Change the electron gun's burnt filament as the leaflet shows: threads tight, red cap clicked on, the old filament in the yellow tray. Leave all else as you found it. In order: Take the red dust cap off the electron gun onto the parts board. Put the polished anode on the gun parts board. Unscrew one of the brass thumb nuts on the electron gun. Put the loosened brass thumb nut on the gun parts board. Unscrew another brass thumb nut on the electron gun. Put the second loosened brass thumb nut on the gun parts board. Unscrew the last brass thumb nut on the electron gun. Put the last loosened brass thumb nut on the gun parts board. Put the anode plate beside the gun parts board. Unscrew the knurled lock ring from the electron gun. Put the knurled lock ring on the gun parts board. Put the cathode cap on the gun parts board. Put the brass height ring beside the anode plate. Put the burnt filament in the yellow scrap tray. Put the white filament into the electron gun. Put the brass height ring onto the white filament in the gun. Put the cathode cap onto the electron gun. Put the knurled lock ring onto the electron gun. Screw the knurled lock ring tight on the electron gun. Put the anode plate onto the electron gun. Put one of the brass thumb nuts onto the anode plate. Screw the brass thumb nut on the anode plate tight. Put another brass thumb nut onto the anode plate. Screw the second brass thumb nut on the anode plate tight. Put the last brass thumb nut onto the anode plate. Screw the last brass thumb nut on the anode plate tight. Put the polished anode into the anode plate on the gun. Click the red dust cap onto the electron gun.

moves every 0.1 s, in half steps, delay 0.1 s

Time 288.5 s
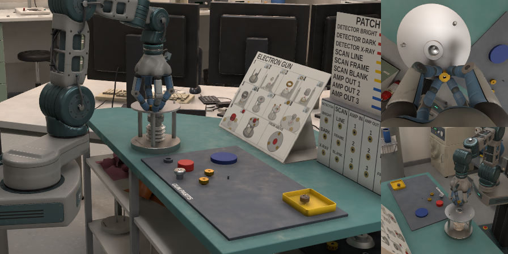C517 R471622693500600500534500406022t500480657i520500657m500521657r479500657e421541643

Rt500495500i505500500m500505500r495500500
Rt500494500i507500500m500506500r494500500
Ri505500500
Rm500502500r498500500
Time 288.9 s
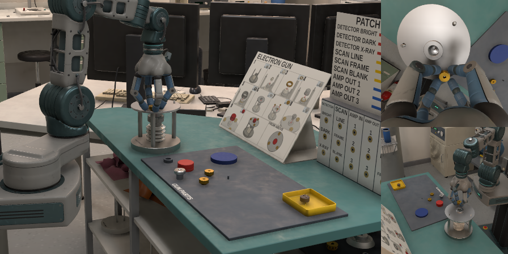C517 R471622693500600500534500406031t500475657i525500657m500525657r474500657e421541643

R500492498
R500480498t500499501
R506470491500486500500
R515466472500460500500
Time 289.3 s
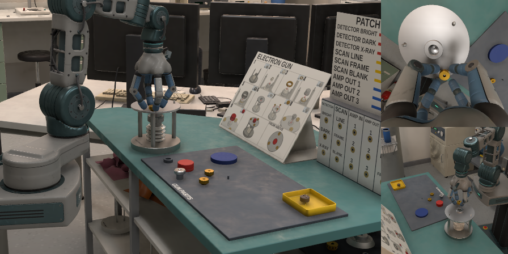C517 R471620693500600500533500406036t500472657i527500657m500528657r472500657e421541642

R529472448500442500500e502498474
R543486424500438500500
R551504409498438500500
R555518402498436500500
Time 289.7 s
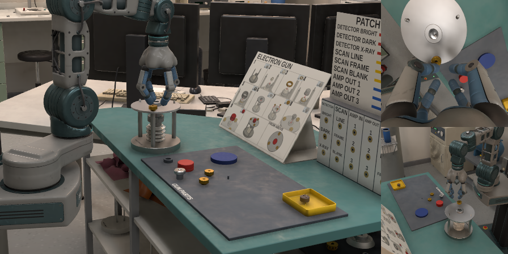C517 R476614683500600501564500423037t500472658i528500657m500528657r472500657e421540637

R555528402500436500500
R552538405500436500500
R552546407498436500500
R552550407498438500500
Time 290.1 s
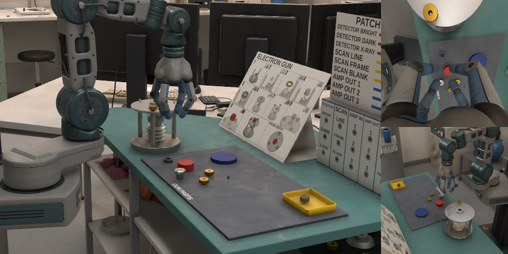C517 R488620663500600501592500461037t500472658i528500657m500528657r472500657e426541628

R549552409500438500500
R549552409500436500500
R549550413498436500500
R546546416498436500500
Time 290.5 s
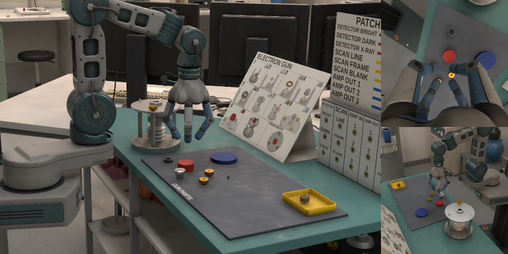C517 R499631643500600501600500506037t500472658i528500657m500528657r472500657e435540622

R538540427500436498500
R532532438500438498500
R523522459500452498500
R511510484500476500500
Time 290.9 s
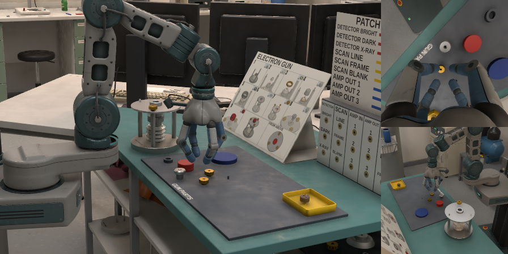C517 R507640628500600500587500550037t500472658i528500657m500528657r472500657e445541615

hold
hold
hold
R500522498
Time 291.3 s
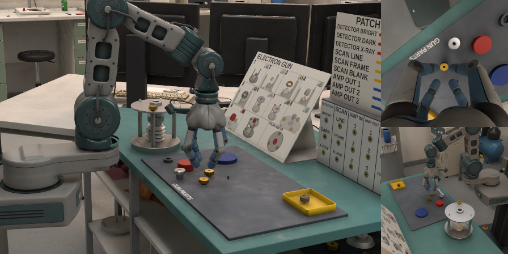C517 R509641626500600500581500559037t500472658i528500657m500528657r472500657e447541614

R498544498
R498554500
R500550500
R500536500
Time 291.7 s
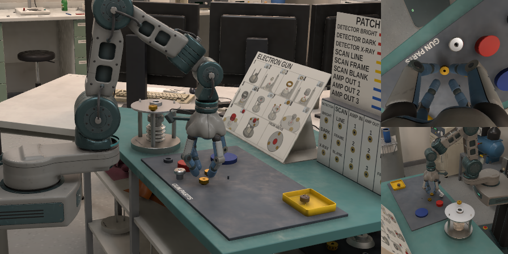C517 R509649625499600500581500559037t500472658i528500657m500528657r472500657e451541614

R500522500
R500510500
hold
hold
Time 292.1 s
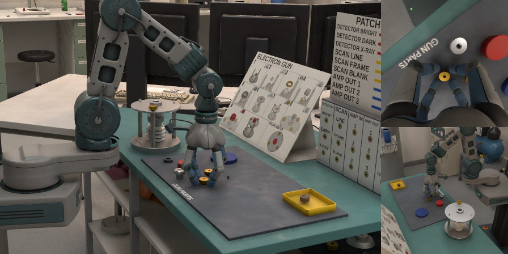C517 R508654625500600500581500559037t500472658i528500657m500528657r472500657e455542615

R500500500500498500500t500506500i495500501m500494500r506500500
Rt500512500i489500501m500488500r512500500
Ri489500500
Rt500504498i495500498m500495498r505500498
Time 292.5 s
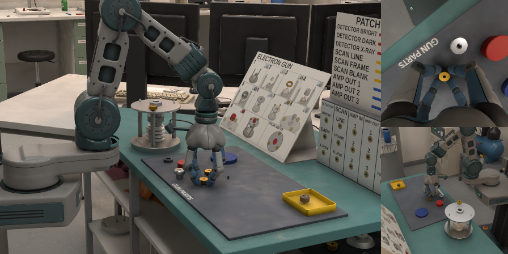C517 R508654626500600500580500560024t500479658i523500658m500521658r479500658e455542615

Rt500505496i491500494m500490494r509500495
Rt500510493i484500490m500484490r515500490
Rm500484491
R498494500t500509495i486500492r514500492
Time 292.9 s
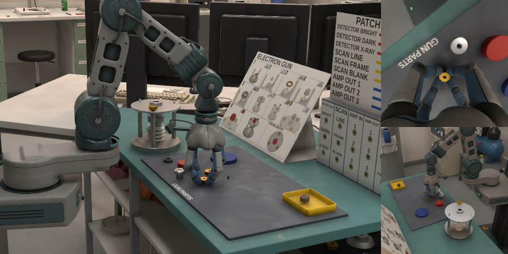C517 R509654625500600500580500559020t500481656i520500656m500520656r481500656e455542615

R500488500i486500493
R500476500t500508496
R500458500
R494444509500480500500
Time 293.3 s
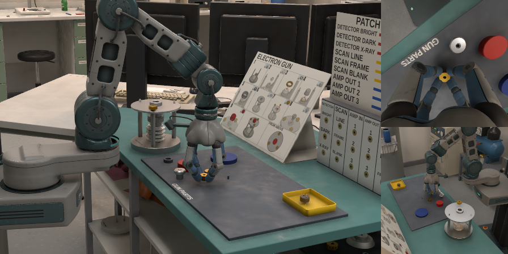C517 R508651625500600500580500559020t500481656i520500656m500520656r481500656e453542615

R486434526500446500500
R473434550500420500500
R461438575500412500500
R453442590500410500500
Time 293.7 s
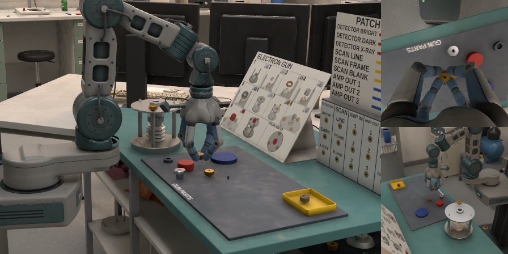C517 R504637633500600500550500587020t500480656i520500656m500519656r481500656e444541613

R450444595500410502500
R452446595500410502500
R452446594500412500500
R450448595500412500500
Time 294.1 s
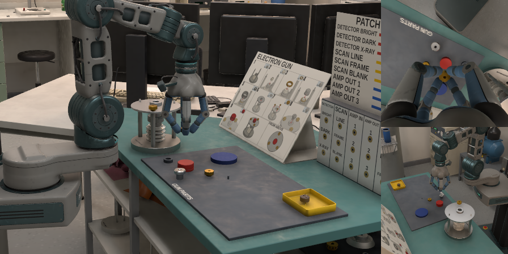C517 R494625653500600500486500599020t500480656i520500656m500519656r481500656e437540614

R448452597500410502500
R447462599500410502500
R447474601502412500500
R445486602502412500500
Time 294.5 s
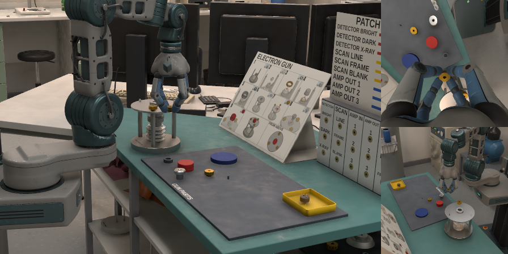C517 R483616673500600499428501570020t500480656i520500656m500519656r481500656e437540618

R444494604500412502500
R446498607500412502500
R446500607502410500500
R447500601502410500500
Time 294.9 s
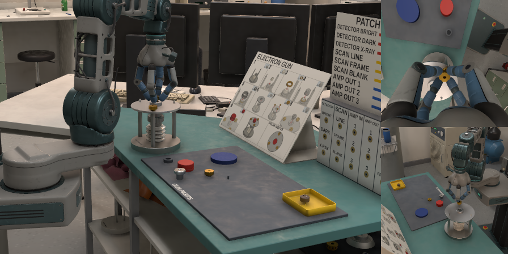C517 R471615696500600499401500512020t500480656i520500656m500519656r481500656e439541630

R450500593502412500500
R456500580502412500500
R465500565502412500500
R479500543502432500500
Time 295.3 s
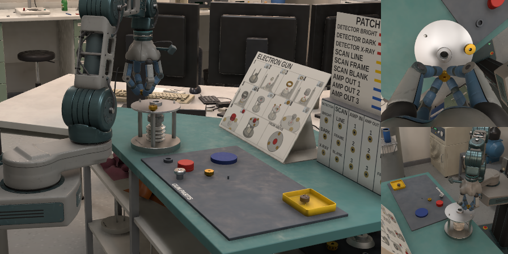C517 R461615714500600499414499449020t500480656i520500656m500519656r481500656e440544644

R491500521502466500500
R497500504502490500500
hold
hold
